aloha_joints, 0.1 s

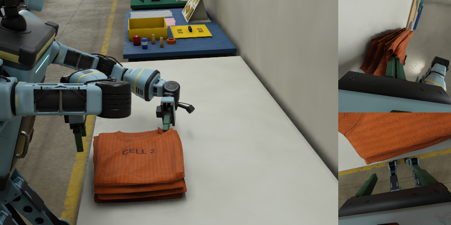R joints 106 -3 -104 121 78 -81 123, 224 58 893, 0 1 -100, 5 -100 -1, 100. L joints 72 38 -66 69 136 -70 -6, 518 132 881, -15 -93 -33, -6 -33 94, 2. Torso joints 453. Base. Camera 495 -1258 1584, 3 91 -41, 100 -4 -3
[1.260, 0.670, -1.146, 1.205, 2.381, -1.214, -0.106, 0.02, 1.843, -0.045, -1.807, 2.120, 1.366, -1.414, 2.145, 0.91, 0.453, 0.000, 0.000, 0.000]

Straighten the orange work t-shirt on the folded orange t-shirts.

[1.253, 0.681, -1.144, 1.228, 2.379, -1.205, -0.100, 0.03, 1.843, -0.045, -1.806, 2.120, 1.366, -1.415, 2.145, 0.91, 0.453, 0.000, 0.000, 0.000]
